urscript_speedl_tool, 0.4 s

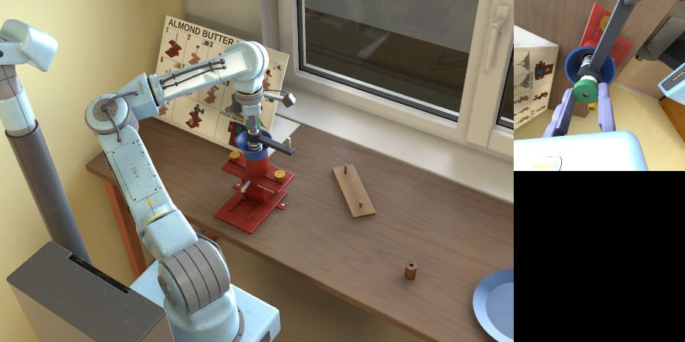R -83 1034 1258, 0 100 0, 8 0 -100, 35. Camera 1295, -5 68 73, 100 7 0

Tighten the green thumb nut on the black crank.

speedl(in_tool([0.021, 0.001, 0.000, 0.00, 0.00, -1.10]), a=5)
rq_move(68)
